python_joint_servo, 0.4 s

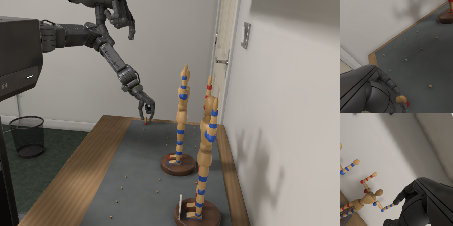R joints 145 45 -116 112 77 -64 53, 539 -168 456, 38 -18 -91, 91 25 33, 18, tips 13 18 105, 13 61 105, 5 36 62, -9 34 55, -18 33 50. L joints 83 86 -115 116 40 -32 70, 443 368 41, 2 -18 -98, -99 -14 0, 9, tips 13 -24 105, 13 -56 105, 5 -37 62, -8 -34 56, -18 -33 50. Torso joints 671. Base. Camera 769 -742 538, -18 91 -38, 97 22 6
right.servo_j([2.537, 0.792, -2.030, 1.962, 1.336, -1.124, 0.922])
right.gripper.move(0.018)
right.move_thumb(0.013, 0.018, 0.105)
right.move_index(0.013, 0.061, 0.105)
right.move_middle(0.005, 0.036, 0.062)
right.move_ring(-0.009, 0.034, 0.055)
right.move_little(-0.018, 0.033, 0.050)
left.servo_j([1.447, 1.508, -2.004, 2.029, 0.696, -0.559, 1.223])
left.gripper.move(0.009)
left.move_thumb(0.013, -0.024, 0.105)
left.move_index(0.013, -0.056, 0.105)
left.move_middle(0.005, -0.037, 0.062)
left.move_ring(-0.008, -0.034, 0.056)
left.move_little(-0.018, -0.033, 0.050)
torso.move(0.671)
base.move(0.000, 0.000, 0.000)

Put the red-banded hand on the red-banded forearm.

right.move_little(-0.017, 0.033, 0.049)
left.servo_j([1.436, 1.501, -2.008, 2.022, 0.676, -0.550, 1.242])
left.gripper.move(0.000)
left.move_thumb(0.013, -0.032, 0.105)
left.move_index(0.013, -0.049, 0.105)
left.move_middle(0.006, -0.037, 0.062)
left.move_ring(-0.008, -0.034, 0.055)
left.move_little(-0.017, -0.033, 0.050)
